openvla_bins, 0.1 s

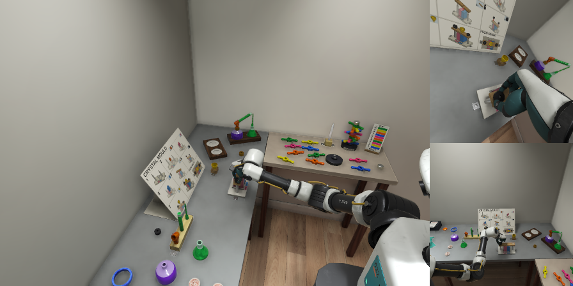R 113 183 1259, 2 83 56, -48 -48 73, 11, tips 16 30 123, 15 66 125, 7 46 63, -10 43 56, -22 41 51. Base. Camera 974, -3 -83 -56

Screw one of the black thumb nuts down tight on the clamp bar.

128 128 128 128 147 141 0 128 128 128 128 128 128 128 128 128 128 128 128 128 128 128 128 128 128
